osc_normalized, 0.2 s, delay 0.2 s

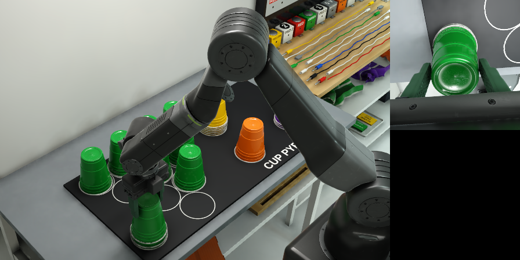R 506 246 133, 0 0 -100, 0 -100 0, 70. Base. Camera -198 806 1143, 53 -55 -65, -70 -71 2

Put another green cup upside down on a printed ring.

[0.012, -0.001, 0.271, -0.005, 0.007, 0.000, -0.21, 0.000, 0.000, 0.000]
